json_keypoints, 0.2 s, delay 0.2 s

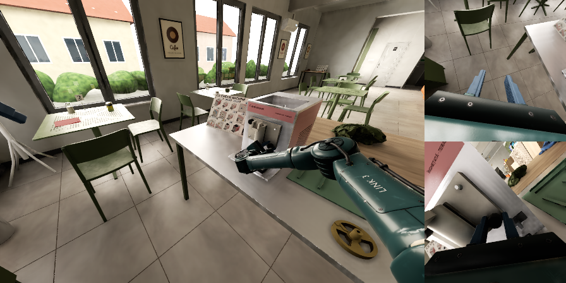R 642 -422 154, 49 -87 0, -73 -41 -54, 31. L 510 380 412, 64 0 -77, 0 -100 0, 43. Base. Camera 118 -19 527, 85 -18 -50, -20 -98 0
{"right": {"points": [583.1, -317.1, 154.1, 660.6, -411.3, 168.1, 622.8, -432.4, 140.4]}, "left": {"points": [433.6, 380.3, 504.6, 510.3, 348.9, 412.3, 510.5, 411.9, 412.5]}, "base": [0.0, 0.0, 0.000]}

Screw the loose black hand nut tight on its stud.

{"right": {"points": [583.7, -317.1, 155.1, 668.1, -407.3, 146.7, 617.1, -436.0, 164.0]}, "base": [-0.1, 0.1, 0.000]}
